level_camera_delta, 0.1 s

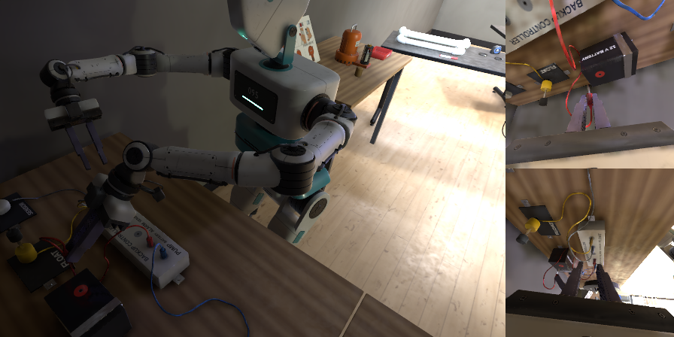R -390 555 669, 44 71 -55, 78 -1 62, 32. L -342 583 401, -57 71 -42, 59 -1 -81, 15. Base. Camera 762, 4 63 77, 100 -7 0

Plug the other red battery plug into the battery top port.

R500500500 L513510477500501500486 B500500500
